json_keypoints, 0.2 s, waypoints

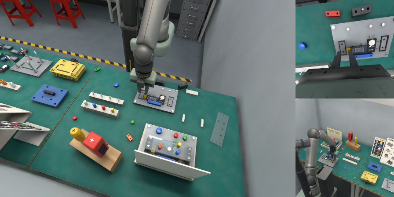R 75 -440 879, 0 0 -100, 100 -5 0, 24. Base. Camera 184 -849 1440, -11 55 -83, 97 26 4
{"arm": {"points": [74.8, -439.6, 999.4, 52.8, -438.9, 879.4, 97.0, -440.9, 879.5]}, "base": [0.0, 0.0, 0.000]}

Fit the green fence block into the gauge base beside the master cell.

{"arm": {"points": [27.2, -423.0, 1004.3, 5.4, -420.3, 884.3, 49.2, -426.4, 884.4]}, "base": [-0.1, 0.0, 0.000]}
